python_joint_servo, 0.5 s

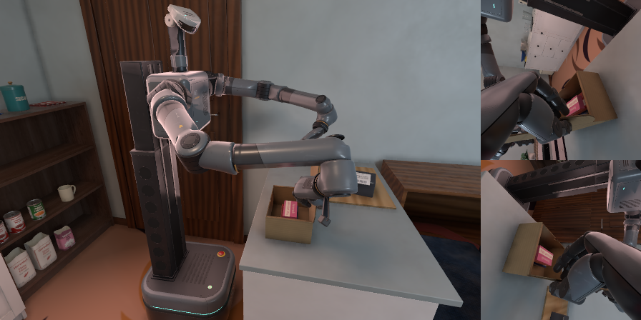R joints 40 56 -20 63 114 -108 -150, 571 -351 191, 35 56 -75, -84 54 0, 13, tips 17 28 124, 25 60 124, 6 55 125, -14 62 121. L joints 75 35 -70 66 133 -79 -137, 588 -18 196, 19 -56 -81, 95 31 1, 10, tips 17 -30 123, 24 -54 125, 6 -58 124, -13 -55 121. Torso joints 653. Base. Camera 476 -1034 597, -16 91 -37, 99 17 -1
right.servo_j([0.692, 0.982, -0.346, 1.094, 1.982, -1.886, -2.622])
right.gripper.move(0.013)
right.move_thumb(0.017, 0.028, 0.124)
right.move_index(0.025, 0.060, 0.124)
right.move_middle(0.006, 0.055, 0.125)
right.move_ring(-0.014, 0.062, 0.121)
left.servo_j([1.314, 0.614, -1.226, 1.155, 2.315, -1.371, -2.390])
left.gripper.move(0.010)
left.move_thumb(0.017, -0.030, 0.123)
left.move_index(0.024, -0.054, 0.125)
left.move_middle(0.006, -0.058, 0.124)
left.move_ring(-0.013, -0.055, 0.121)
torso.move(0.653)
base.move(0.000, 0.000, 0.000)

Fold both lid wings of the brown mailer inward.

right.servo_j([0.545, 1.049, -0.275, 1.280, 2.033, -1.751, -2.520])
right.gripper.move(0.009)
right.move_thumb(0.017, 0.029, 0.124)
right.move_index(0.024, 0.052, 0.125)
right.move_middle(0.006, 0.052, 0.124)
left.servo_j([1.290, 0.722, -1.244, 1.355, 2.295, -1.196, -2.256])
left.gripper.move(0.000)
left.move_thumb(0.019, -0.049, 0.118)
left.move_index(0.023, -0.040, 0.121)
left.move_middle(0.006, -0.051, 0.123)
left.move_ring(-0.013, -0.052, 0.120)
